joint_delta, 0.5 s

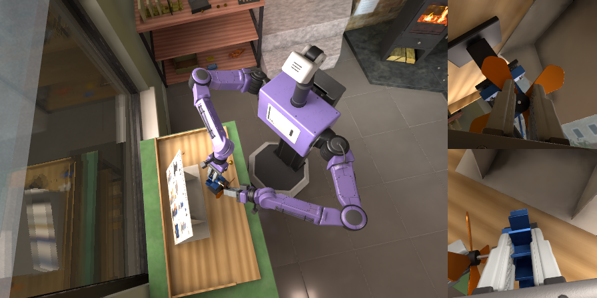R joints 116 31 73 110 58 82 51, 534 -48 183, 49 7 -87, 12 -99 0, 23. L joints 90 60 75 122 54 15 152, 519 46 137, 50 -77 -41, 70 8 71, 20. Torso joints 748. Base. Camera 633 308 1314, -19 -35 -92, -76 64 -9

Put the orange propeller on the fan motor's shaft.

R500501499500500500499477 L483492518499473512518480 B500500500
